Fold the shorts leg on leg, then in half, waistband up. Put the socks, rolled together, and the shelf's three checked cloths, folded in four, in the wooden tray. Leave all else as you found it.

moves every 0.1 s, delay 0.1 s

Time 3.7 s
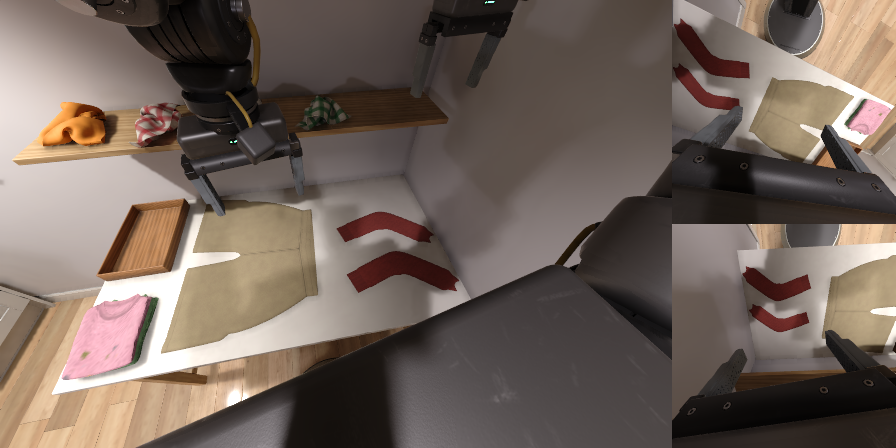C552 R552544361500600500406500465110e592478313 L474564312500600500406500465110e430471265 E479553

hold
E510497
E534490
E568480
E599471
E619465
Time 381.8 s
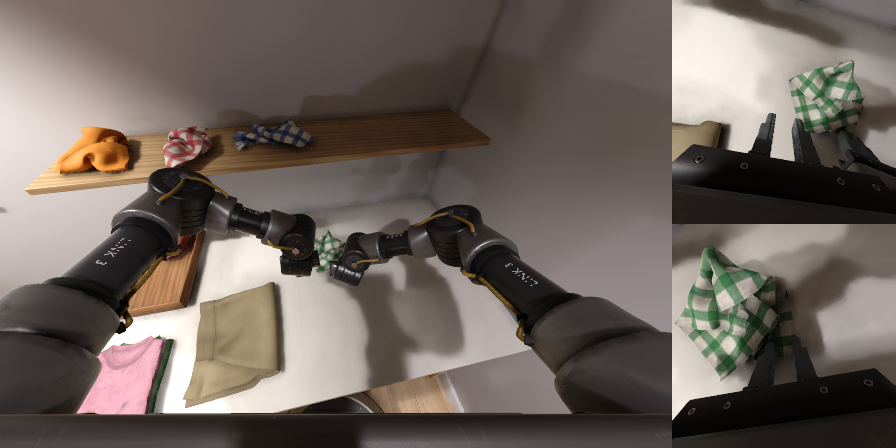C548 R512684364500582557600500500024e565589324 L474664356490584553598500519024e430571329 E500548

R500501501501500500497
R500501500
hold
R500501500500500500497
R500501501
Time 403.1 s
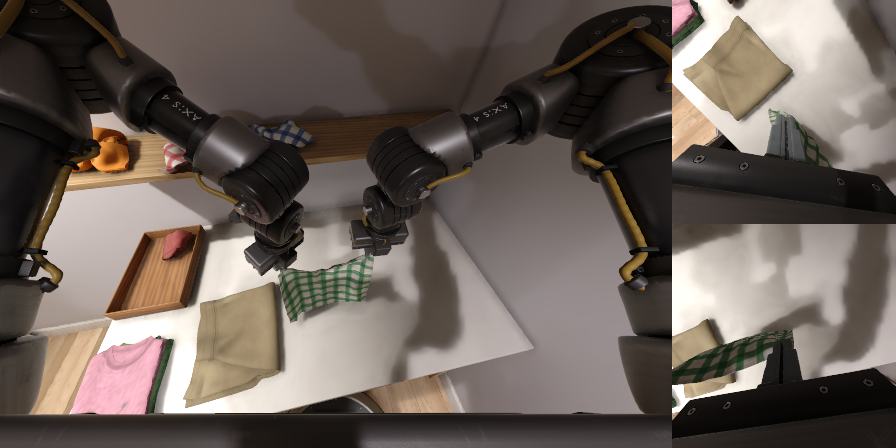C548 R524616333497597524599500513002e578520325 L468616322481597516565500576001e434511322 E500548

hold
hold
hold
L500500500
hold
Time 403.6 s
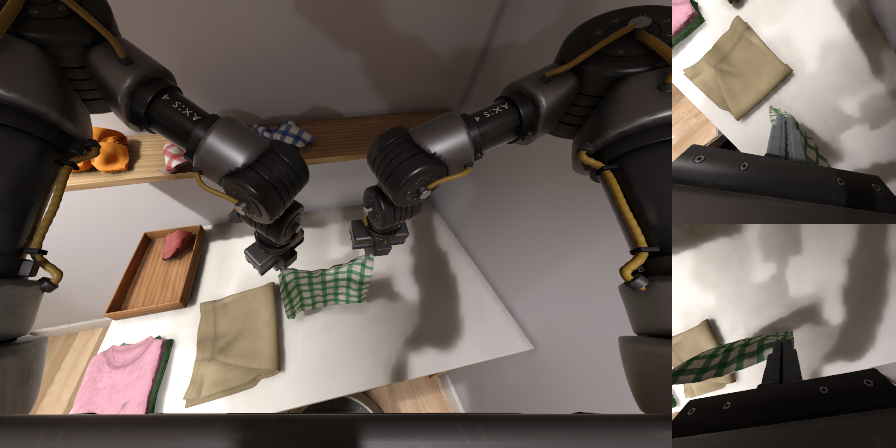C548 R524616333497597524599500513002e578520325 L468616322481597516565500576001e435511322 E500548

hold
hold
hold
hold
L500500500
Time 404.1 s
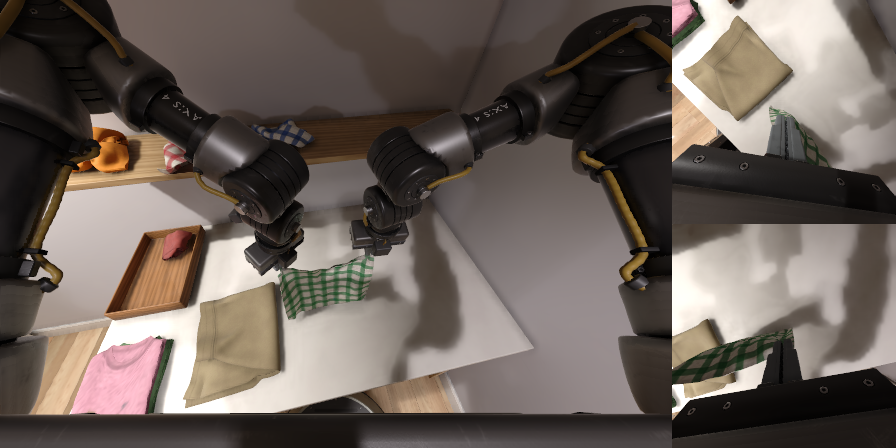C548 R524616333497597524599500513002e578520325 L468616322481597516565500576001e435511322 E500548

hold
hold
hold
hold
hold
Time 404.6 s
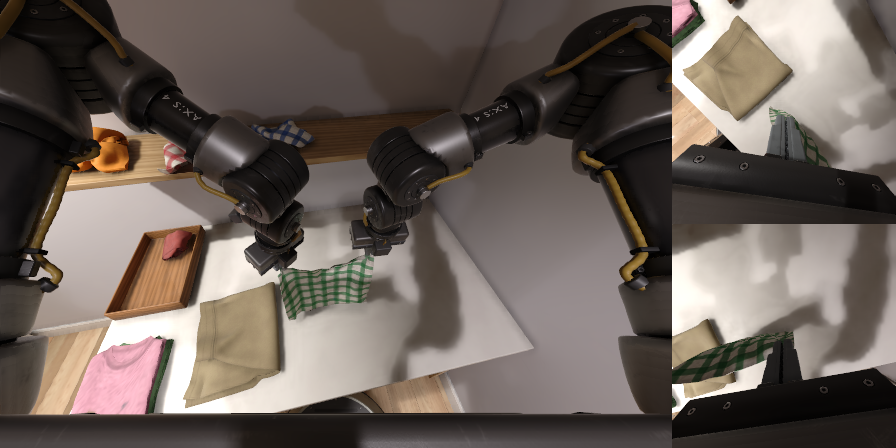C548 R524616333497597524599500513002e578520325 L468616322481597516565500576001e434511322 E500548

hold
hold
hold
hold
hold
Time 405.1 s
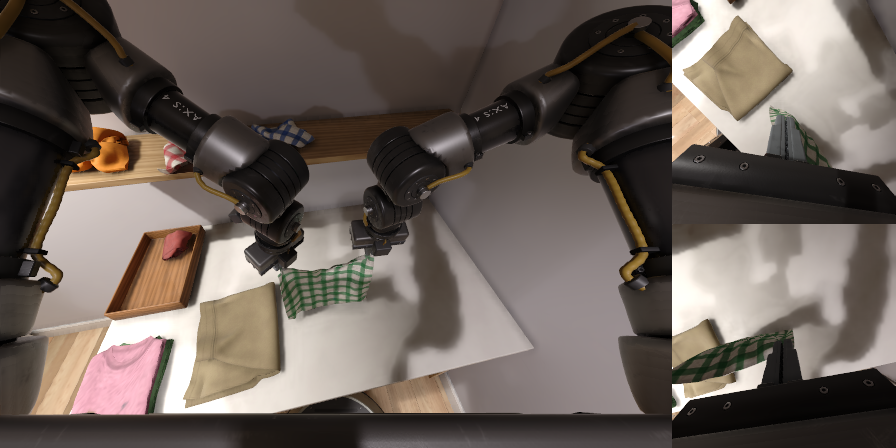C548 R524616333497597524599500513002e578520325 L468616322481597516565500576001e434511322 E500548

hold
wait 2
R501503503 L501503503500501500500
R502507506501500500500 L501507506500502500500
R502510510 L502510510501503501500
R502511513502500501500 L503511513501503501500
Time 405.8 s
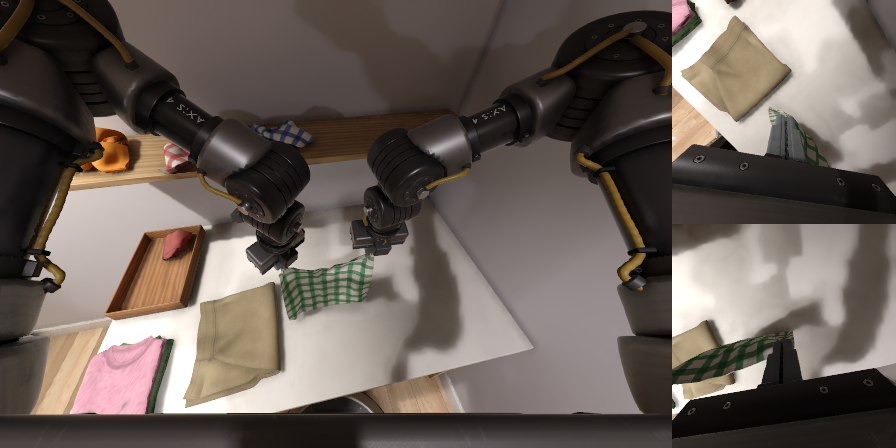C548 R524618334497597525599500513002e579522326 L468618324481597517567500574001e435513323 E500548

R503512514502501501500 L503512514501503501500
R504511514502501500500 L502512513501504501500
R503510515503500500500 L502511514502504501500
R501510515 L501510515502504501500
R501509515502500501500 L501509516502504501500
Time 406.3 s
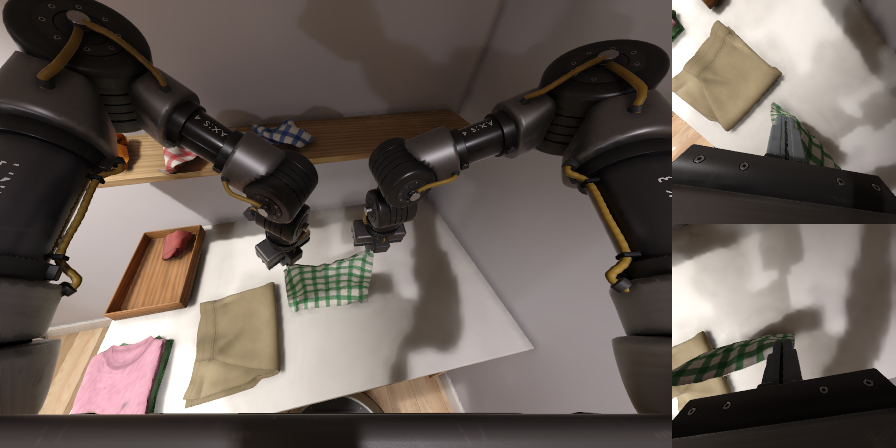C548 R526624342497596528599500512002e581529327 L469624331480596520572500570001e437520326 E500548

R502509516502500501500e501506501 L502508516502504501500
R502509517503500500500e500504501 L502509516502504501500
R501508517503500500500e500507502 L502509516502504501500
R500508516502500500500 L501508516502504502500
R500508516502500500500 L501508516502504502500
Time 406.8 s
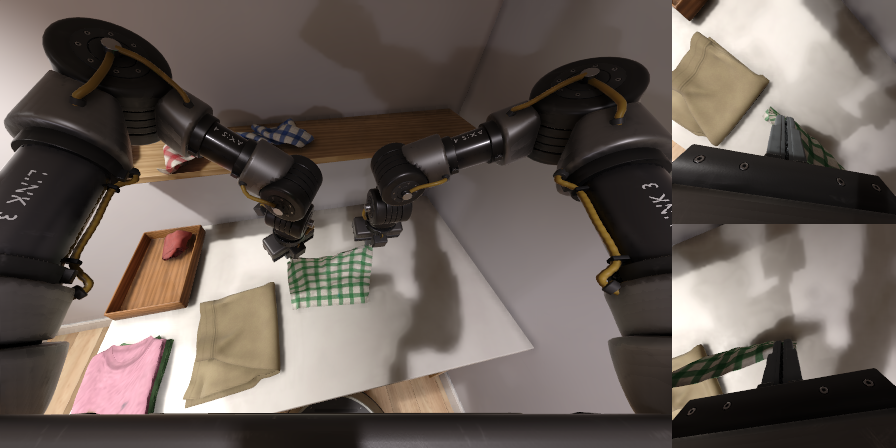C548 R527629351496595532599500512002e581533328 L470629340480595525577500564001e439524327 E500548

R500509516503500501500 L500509516502504501500
R500509516503500501500 L499509516502504501500
R500510515502500500500 L499510516502504501500
R499510515502500500500 L499510515502504501500e502508502
R499510515502500500500 L499510515502504501500e501508502
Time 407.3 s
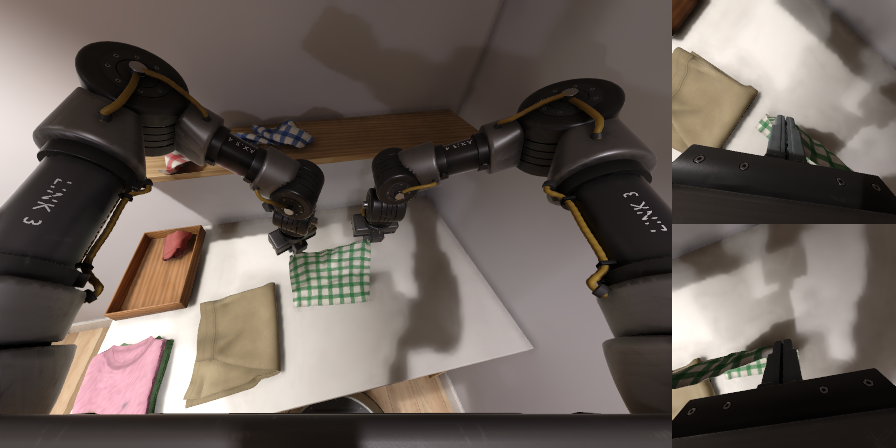C548 R526634360496594535599500512002e581538329 L470634349479593529582500558001e440529329 E500548

R499510515503500500500 L500510515502503501500e498513503
R499510515503500501500 L500511515502503501500e495518504
R499510515502500501500 L499511515502503501500e496516503
R499511515502500500500 L499511515502504501500
R499511515502500500500 L499511515502504501500
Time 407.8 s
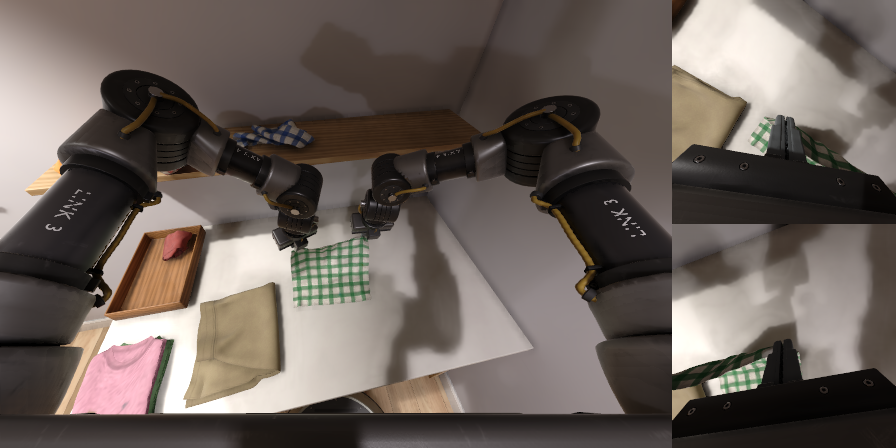C548 R526639367495592539599500512002e580543330 L470640356479592533585500553001e439535330 E500548

R499510515502500501500 L499510515502503501500
R499510515503500501500 L498510515502503501500e496514502
R498511515 L498511515502504501500e492517502
R497511514502500500500 L497511515502504501500e495517502
R497510514502500500500 L497511514502503501500
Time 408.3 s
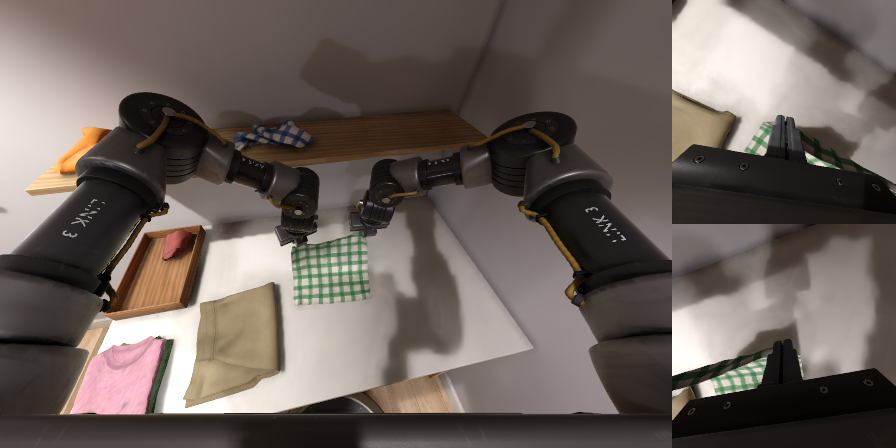C548 R525646375495591542599500512002e578548331 L469646365480591537588500547001e437543331 E500548

R498511514503500500500 L498511514502503500500e495515501
R498511514 L499511514502503500500e494517501
R498511515502499500500 L498511514502503501500e496517501
R497511515502499500500 L497511515502503501500e499512501
R497511514502500500500e496506501 L497511514502503501500e499510500
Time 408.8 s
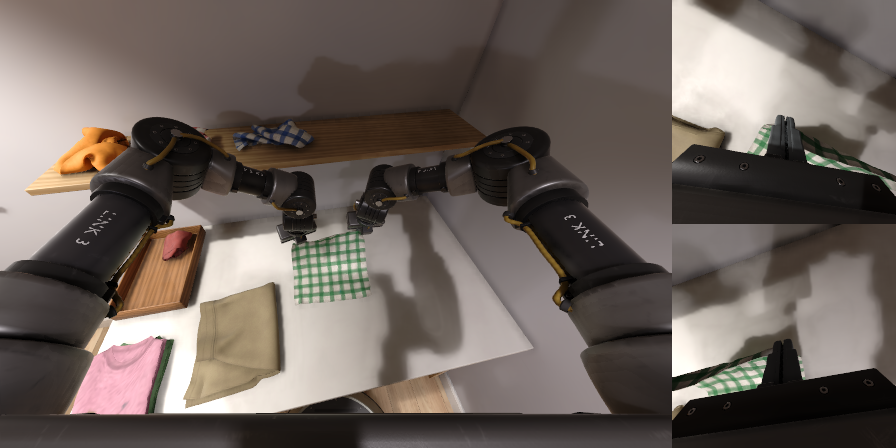C548 R524652384495589545599500512002e573555331 L468652373481589541591500542001e436552332 E500548

R497510514502500501500 L497510515502503500500e496512500
R497511514502500500500 L497511514502503500500e493517499
R498511515502500500500 L497511514502503501500e497516499
R497509514503500500500 L497510514502502501500
R498511509 L498510510502502501500
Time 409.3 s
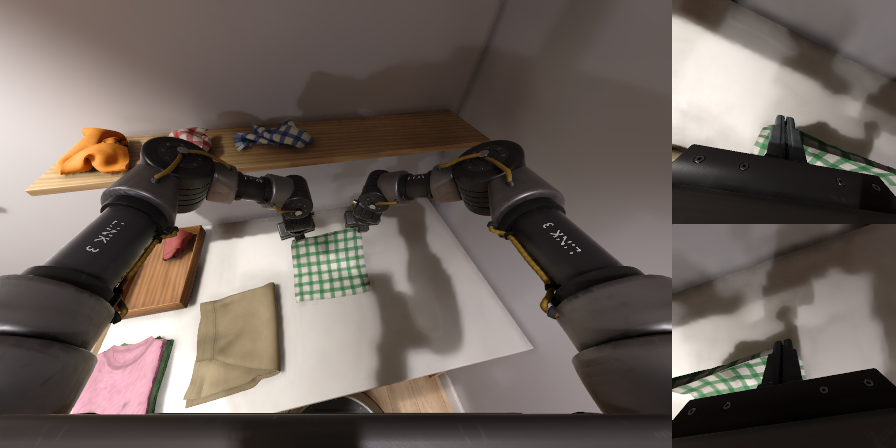C548 R523659392494587548599500512002e568562331 L466659381482587545593500537001e435560331 E500548

R499504508 L500504508
R500503503
L500501501
hold
hold
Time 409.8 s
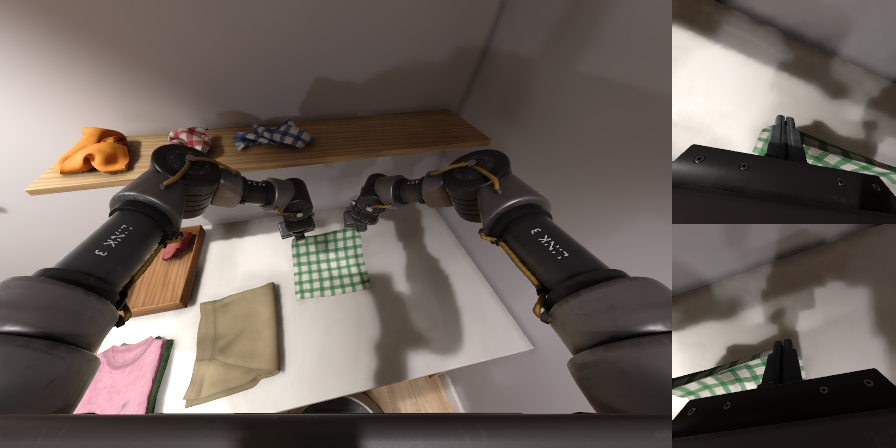C548 R522661395494587549599500512002e567563331 L466661384482587547593500536001e435561331 E500548

L500499499500501500500
hold
hold
R501500500 L500500500
hold
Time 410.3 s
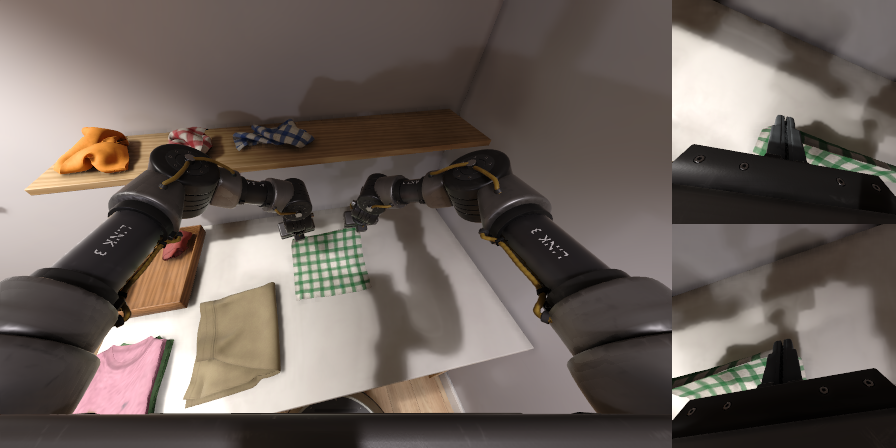C548 R522660395494587549599500512002e567563331 L466661384482587547594500535001e435561331 E500548

hold
hold
hold
R500498497501500500500 L500498496
R500496493501501501500 L500497493
R501495488 L501495490
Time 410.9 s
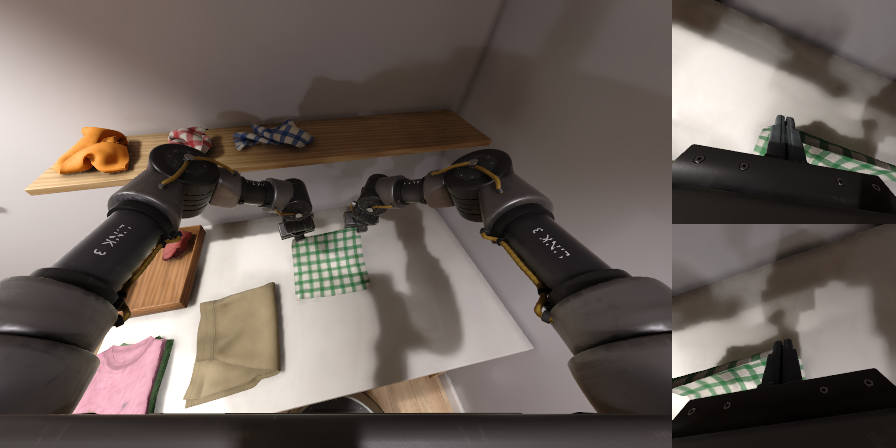C548 R522660393494586550599500512002e568563331 L466660382482587547594500535001e435560331 E500548

R502495486 L502494487501500500500
R502496485501501500500 L502495485
R501496484 L501496485501501501500
R502497485 L501498485
R502498485501500500500 L502499485501501500500
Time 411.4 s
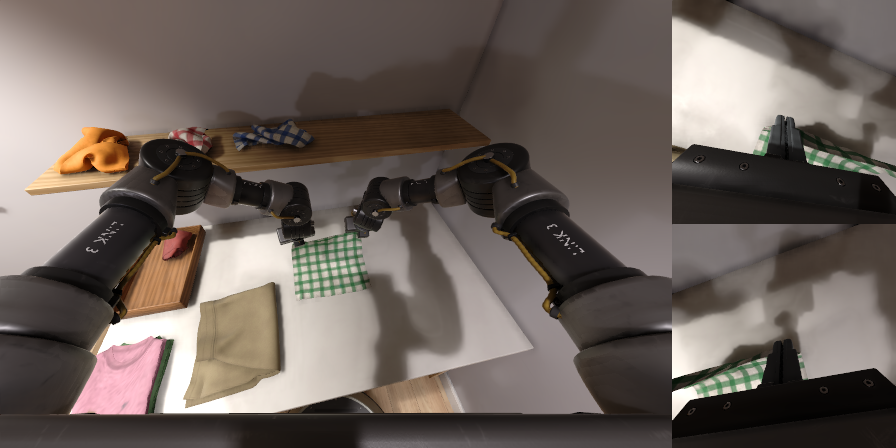C548 R523658385494586551599500510002e573560331 L467658375482586548594500534001e433558331 E500548

R502500484501501500500 L502500485501501500500
R502501484501501500500 L502500485501502501500
R503501484 L502501485501502501500
R503501484501501500500 L502501485501502501500
R502501485 L502501485501502500500
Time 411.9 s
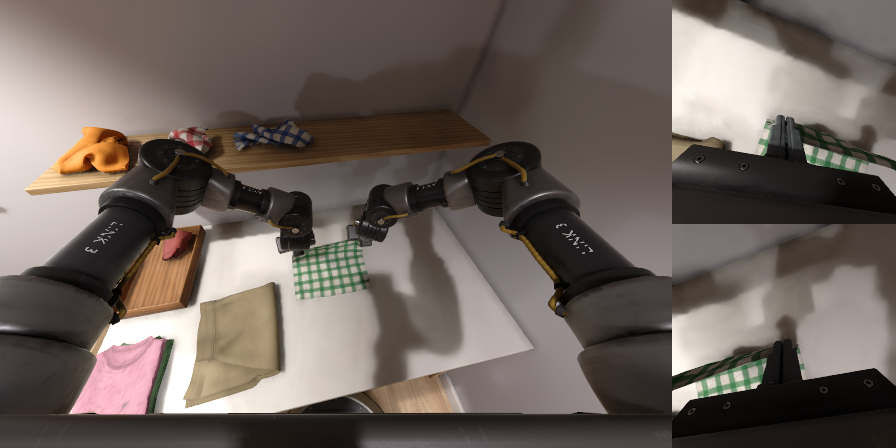C548 R524658378495585553600500509002e576560331 L468658368483585551595500532001e433559331 E500548

R502501486501501500500 L503502486501502500500
R502502486501500500500 L502503487501502501500e504501501
R502504486501500500500 L502505487e507503500
R502506487501500500500 L502507488501501500500e507505499
R502508489501500500500e500504500 L502509488501501500500e505508499
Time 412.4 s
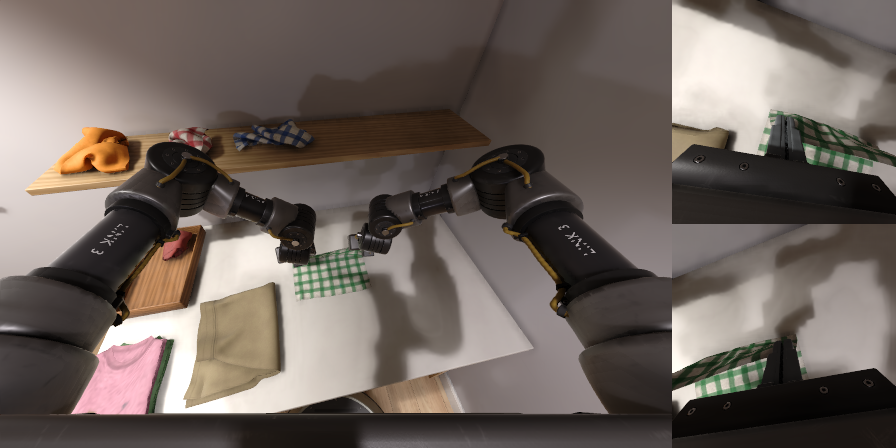C548 R525659370495583555600500509002e578561330 L469660360484583553596500529001e435560331 E500548

R502510489501500500500e500507499 L501510490501501500500
R501512489501500500500e501510499 L501511490501501501500
R501513488501500500500e506516498 L502513489
R502512489e508519496 L502512489501501500500
R503512489501500500500 L502511489501501500500
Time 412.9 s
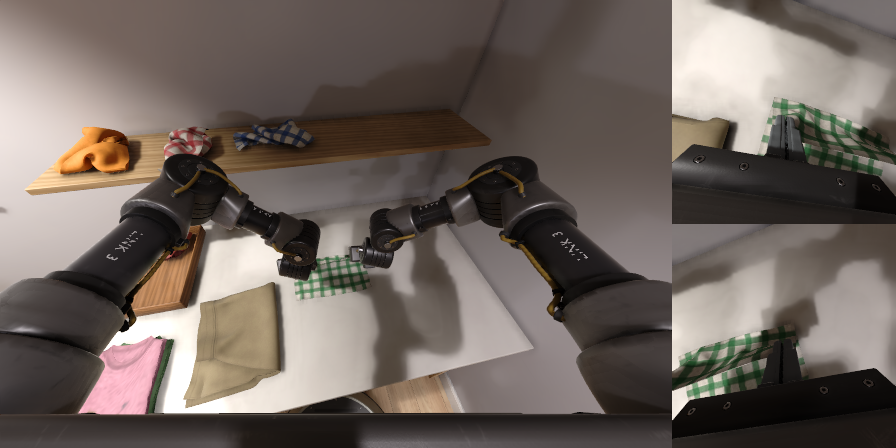C548 R526665364495583556600500509002e579566330 L470666355484582554596500527001e438565331 E500548

R502512489 L502511488
R502511488501500500500 L502511488
R502510488501500500500 L501510489501500500500
R502510489 L502509489
R502511488 L502510488
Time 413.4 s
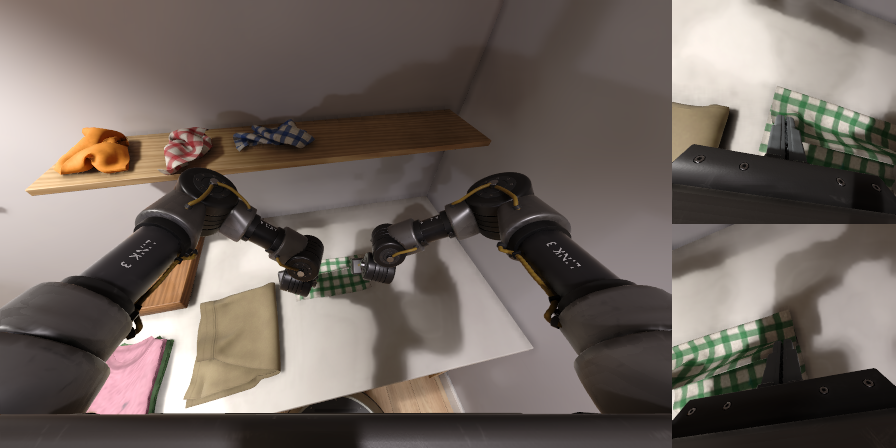C548 R527672357495582558600500509002e581574328 L471672348485582556596500527001e441573329 E500548

R502510488501500500500 L502510489
R502510488 L502510489
R502510488e505513496 L502509489501500501500
R502510489e510518493 L502509489
R502507492 L502508491
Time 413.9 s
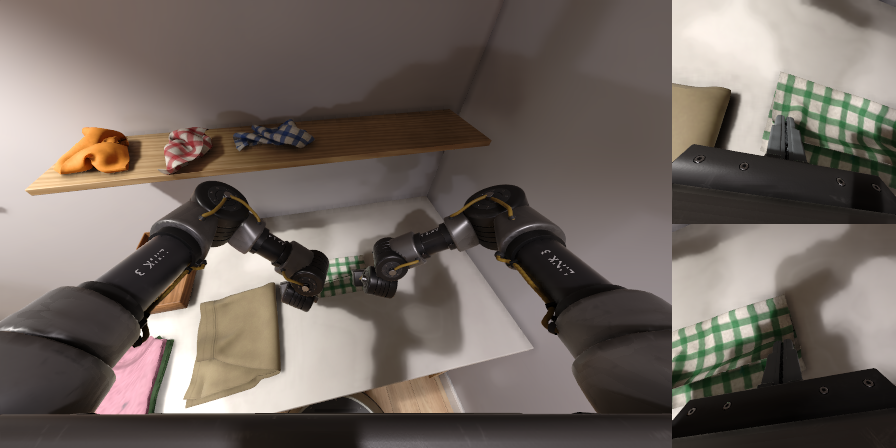C548 R528677351495581558600500509002e583581326 L472677342484581556596500526001e445579327 E500548

R501505494501500501500 L501505494
R500503497
L500501499
hold
hold
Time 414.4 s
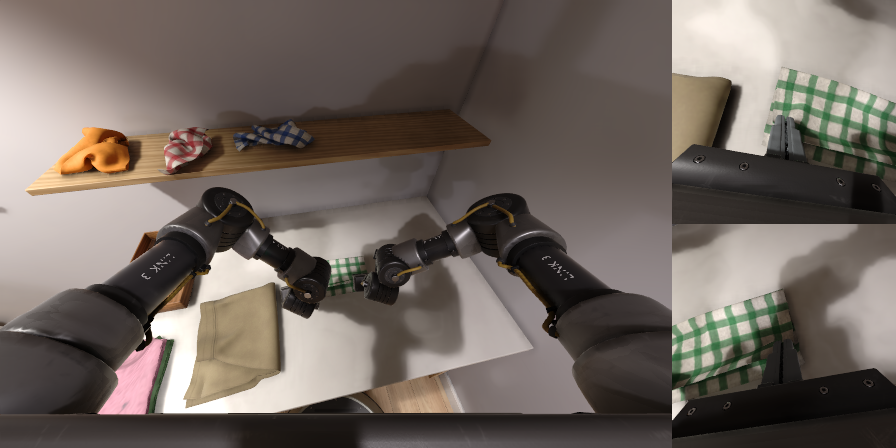C548 R529679350494581559600501509002e584583325 L472679340484581556596500527001e446581327 E500548

hold
hold
hold
R500501498 L499501499
R500502497 L500502497
R501503495 L500503495
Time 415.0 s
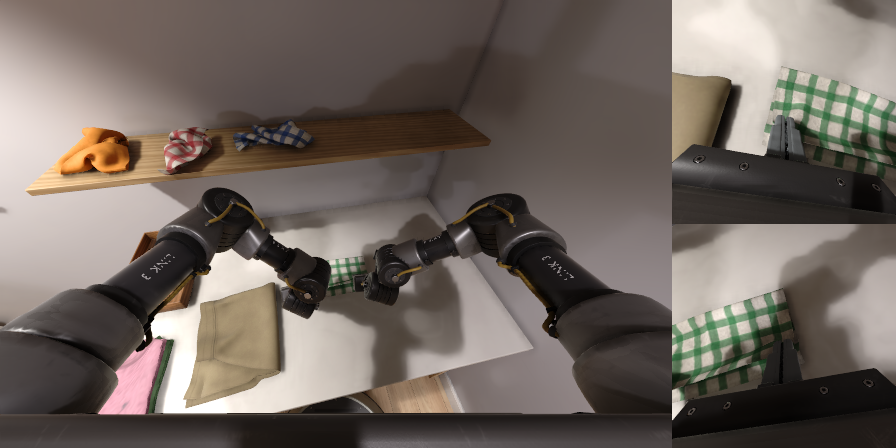C548 R529679349494581559600501509002e584583325 L472679340484581556596500527001e446581327 E500548

R501504494500500499500 L501504495
R501505494 L500505495
R500505495500499500500 L500505495
R501505494499499500500 L500505495
R501504494 L501505495
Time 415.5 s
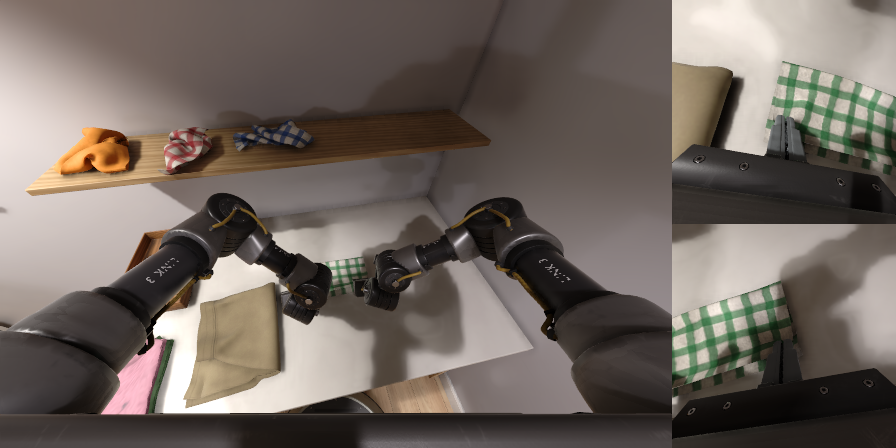C548 R529682346494581559600500509002e584585324 L473682338484581556596500527001e447583326 E500548

R501504494 L501504495
R501505494 L500504495
R501504495 L500504495
R500502497 L500503497
L500501499500499500500
